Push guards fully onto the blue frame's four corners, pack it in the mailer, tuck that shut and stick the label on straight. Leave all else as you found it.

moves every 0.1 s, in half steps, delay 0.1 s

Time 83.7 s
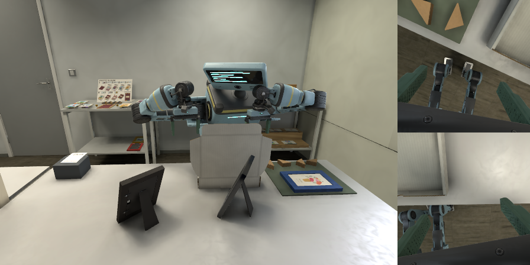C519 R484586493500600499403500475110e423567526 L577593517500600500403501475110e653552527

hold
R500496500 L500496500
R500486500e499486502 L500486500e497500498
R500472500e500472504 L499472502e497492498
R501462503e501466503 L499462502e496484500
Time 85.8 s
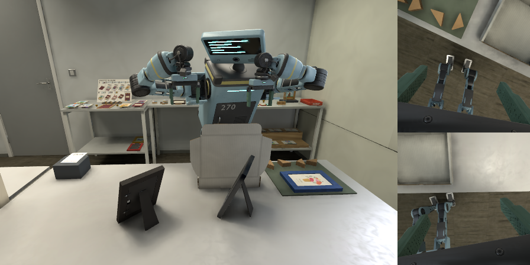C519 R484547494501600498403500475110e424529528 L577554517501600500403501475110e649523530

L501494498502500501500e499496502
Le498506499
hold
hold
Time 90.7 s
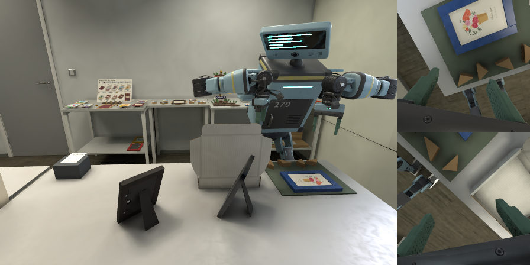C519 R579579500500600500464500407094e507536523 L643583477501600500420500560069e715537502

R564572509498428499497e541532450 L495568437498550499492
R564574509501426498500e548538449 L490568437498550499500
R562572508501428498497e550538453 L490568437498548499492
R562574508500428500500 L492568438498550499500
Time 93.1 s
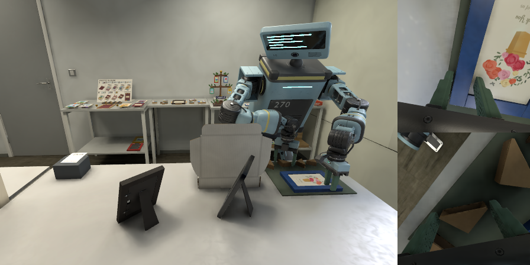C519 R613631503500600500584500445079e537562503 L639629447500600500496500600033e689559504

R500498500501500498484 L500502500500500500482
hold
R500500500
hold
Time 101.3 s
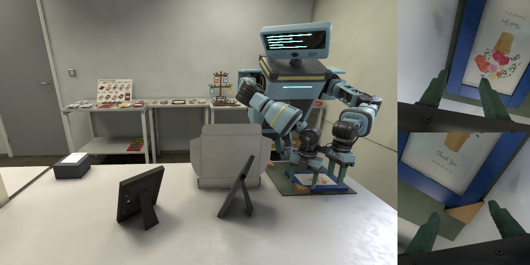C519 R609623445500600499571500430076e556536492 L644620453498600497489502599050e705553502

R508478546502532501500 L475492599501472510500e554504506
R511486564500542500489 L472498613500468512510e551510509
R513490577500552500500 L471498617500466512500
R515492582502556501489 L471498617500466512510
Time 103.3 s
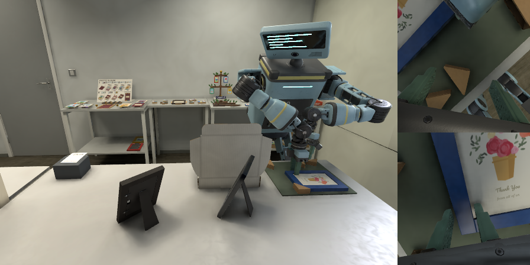C519 R615630476500600500504500400033e553532493 L632619502486598490442500582084e717561506

hold
hold
R500502500500500500482
hold
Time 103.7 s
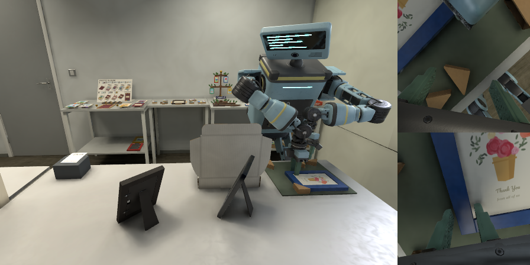C519 R615630476500600500504500400029e553533493 L632618502486598490442500582084e717561506

hold
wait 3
R500500500503500499500
R500498500504500500500
R499496502504500500500
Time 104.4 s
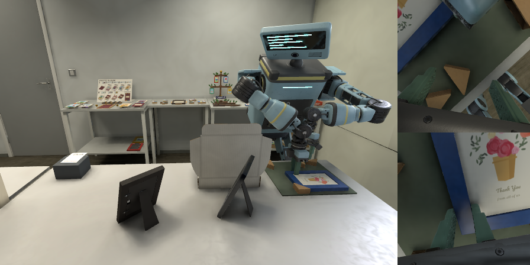C519 R615630476500600500504500400026e553533493 L632619502486598490442500582084e717561506

R499494502506500501500
R499494502
R500496500504500500500
hold
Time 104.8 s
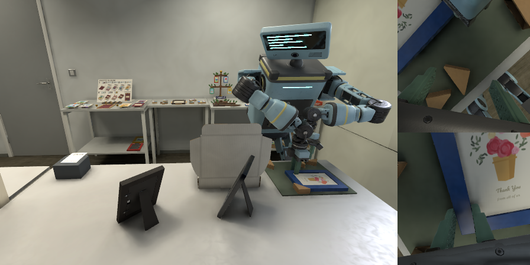C519 R615629476499600503504503400026e553533493 L632619502486598490442500582084e717561506

R500498500
hold
hold
L505500503500514500500
L510500503500532500500
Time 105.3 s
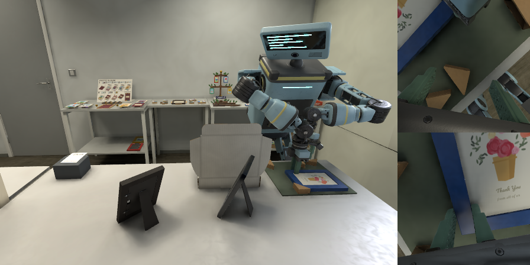C519 R615628476499600504504504400026e553533493 L632619502485598490443500582084e718561506

L518500506500552500500e522480501
L523500509500566500500e527476502
L526500508498574499500
L526502508500574500500
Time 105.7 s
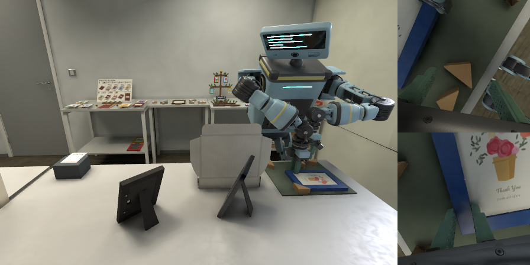C519 R615628476499600504504504400026e553533493 L636619503483598497482500598084e723557506

L526500508500574500500
L526502508500572500500
L526502508500574500500
L527500506498574499500
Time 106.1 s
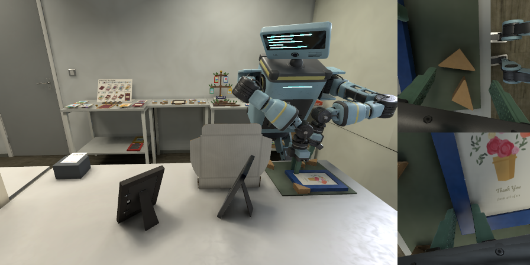C519 R615628476499600504504504400026e553533493 L641619505484598507536500593084e727554507

L528500507497574501500e507482500
L527502509500574500500
L527502506500574500500
L527500506500572500500
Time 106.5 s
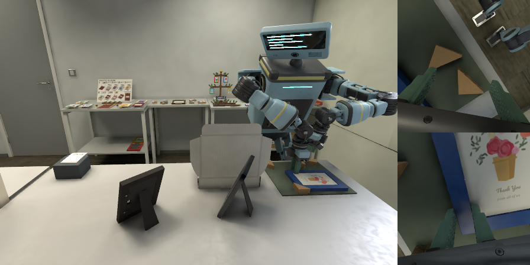C519 R615628476499600504504504400026e553533493 L647619507490598514580500560084e729551507

L523500504500558500500
L516500505500540500500
L508500502500522500500
hold
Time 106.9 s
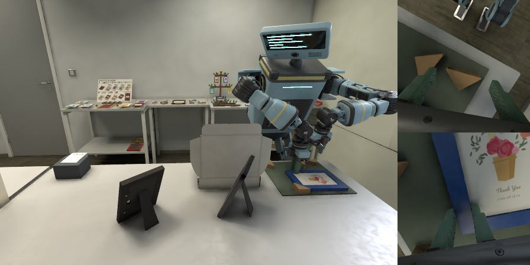C519 R615628476499600504504504400026e553533493 L651619508496598517597500525084e730550507

L500500500
hold
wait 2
L499508497500500500497
L499516497500500500494
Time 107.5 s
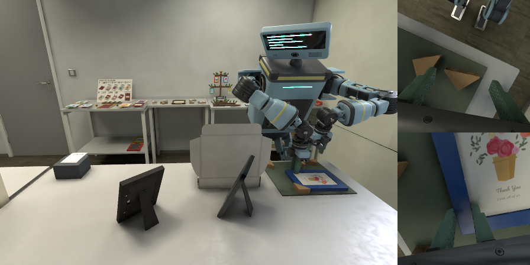C519 R615628476499600504504504400026e553533493 L651620508496598517597500524081e730551507

L499522497
L500524496
L500522496
L501518498e496502500
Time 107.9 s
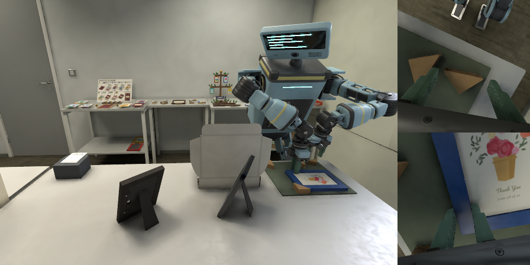C519 R615628476499600504504504400026e553533493 L651624507496598517597500524078e729553507

L500528500
L500536500500500500497
L500530500
L500514500
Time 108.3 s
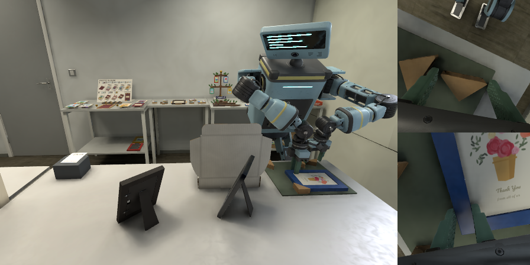C519 R615628476499600504504504400026e553533493 L651631507496598517597500524075e728556508

L500506500
hold
hold
L500498500500500500488
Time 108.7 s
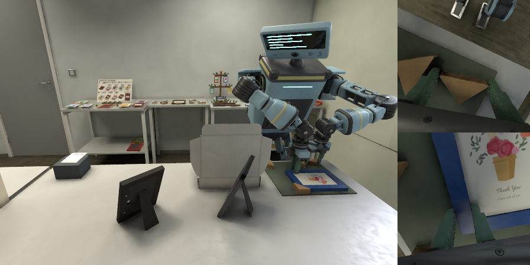C519 R615628476499600504504504400026e553533493 L651631507496598517597500524075e728556508

hold
L500500500
hold
L500500500500500500495
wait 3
L500490500
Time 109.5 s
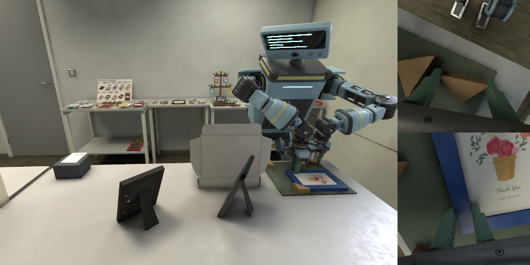C519 R615628476499600504504504400026e553533493 L651631507496598517597500524068e728556508

L500476500
L500464500500498500500
L499458497500492500500
L502464492500478500500
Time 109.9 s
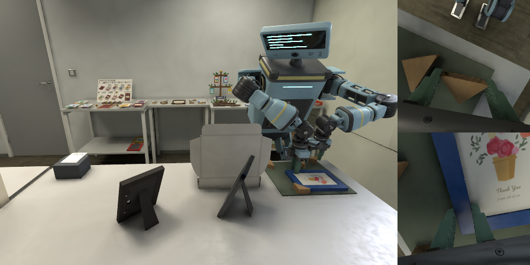C519 R615628476499600504504504400026e553533493 L651626507496598517597500526068e729553508

L504476486500462500500
L507488481500446500500e519494507
L507498476500434500500e523498509
L508502474500430500500e522502510
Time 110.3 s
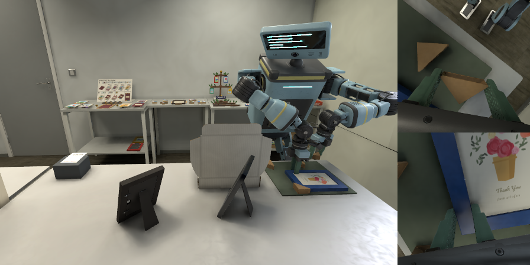C519 R615628476499600504504504400026e553533493 L652621503490599514583500556068e733552509

L509502473500428500500
L509502473500428500500
L508502474500428500500
L509502473500428500500
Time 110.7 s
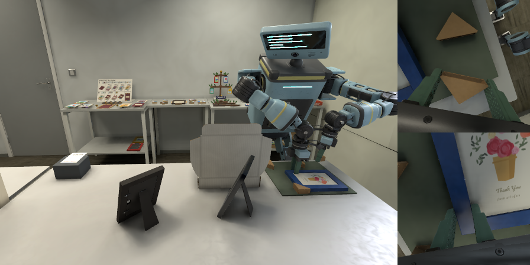C519 R615628476499600504504504400026e553533493 L654622497484599507543500590068e738553512

L509502473500428500500e512502507
L512502472500428500500e510502506
L511502474500430500500e509506505
L511502474502428501500e506510506
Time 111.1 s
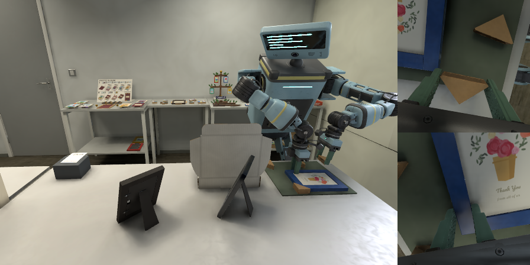C519 R615628476499600504504504400026e553533493 L657622491483599498489500599068e740555513

L511502474500428500500e502508504
L512504472500430500500
L511508477500438500500
L508520482500454500500
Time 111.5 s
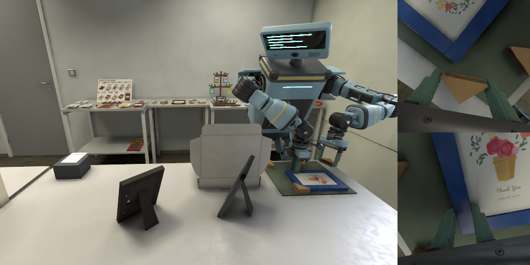C519 R615628476499600504504504400026e553533493 L659623485486598490441500581068e740557514

L503534490500472500500
L502538497
L500534500
L500522500500500500500
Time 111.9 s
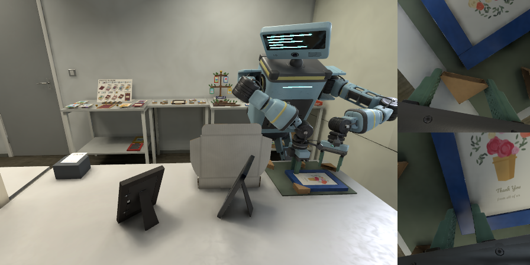C519 R615628476499600504504504400026e553533493 L660630484488598487427500569068e739562515

L499512502
hold
hold
L500504500
